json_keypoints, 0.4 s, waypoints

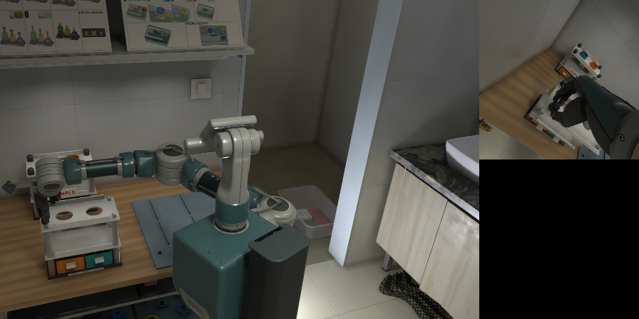R 638 181 234, 0 -1 -100, 97 -24 1, 15, tips 16 30 124, 23 61 125, 6 59 126, -10 43 56, -22 41 51. Base. Camera -563 638 1092, 61 -64 -47, -70 -71 7
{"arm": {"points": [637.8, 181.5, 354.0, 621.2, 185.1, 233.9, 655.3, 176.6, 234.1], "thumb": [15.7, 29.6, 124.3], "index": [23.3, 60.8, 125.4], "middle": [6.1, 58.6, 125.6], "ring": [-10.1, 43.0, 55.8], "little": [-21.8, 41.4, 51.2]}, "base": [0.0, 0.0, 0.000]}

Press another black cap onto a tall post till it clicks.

{"arm": {"points": [637.4, 181.4, 341.3, 628.8, 182.7, 221.2, 648.6, 177.7, 221.5], "thumb": [15.3, 36.7, 122.5], "index": [22.6, 56.3, 124.1], "middle": [6.0, 56.3, 124.4], "ring": [-10.2, 43.3, 55.6], "little": [-21.4, 41.4, 51.3]}, "base": [0.1, -0.1, 0.000]}
